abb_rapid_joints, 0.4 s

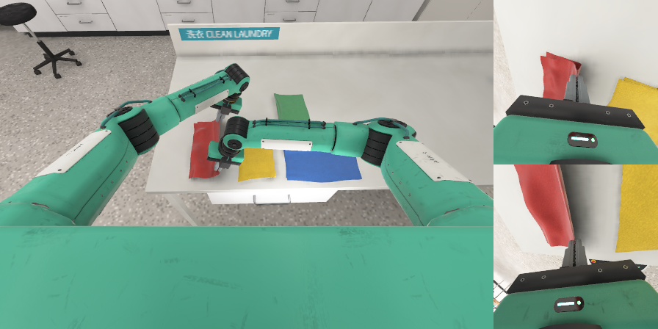R joints 60 15 -91 96 63 -64 81, 480 103 847, 0 36 -93, 2 -93 -36, 2. L joints 64 6 -76 51 47 -97 45, 709 114 845, -1 37 -93, 2 -93 -37, 2. Torso joints 719. Base. Head 0 60. Camera 123 1 1493, 49 0 -87, 0 -100 0
T_ROB_R: MoveAbsJ [60.5,15.1,-90.8,96.1,63.4,-63.6,80.6], vmax, fine, tool0;
T_ROB_R: g_MoveTo 2.2;
T_ROB_L: MoveAbsJ [63.6,6.3,-76.3,51.2,47.5,-97.1,45.3], vmax, fine, tool0;
T_ROB_L: g_MoveTo 2.3;
Set_torso [719.0];
Set_base [0.0,0.0,0.0];
Set_head [0.0,60.1];

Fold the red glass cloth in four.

T_ROB_R: MoveAbsJ [57.6,19.6,-90.5,97.2,62.9,-58.8,77.0], vmax, fine, tool0;
T_ROB_R: g_MoveTo 0.8;
T_ROB_L: MoveAbsJ [63.2,0.3,-78.3,43.1,45.0,-95.4,44.9], vmax, fine, tool0;
T_ROB_L: g_MoveTo 0.6;
Set_head [0.0,59.9];
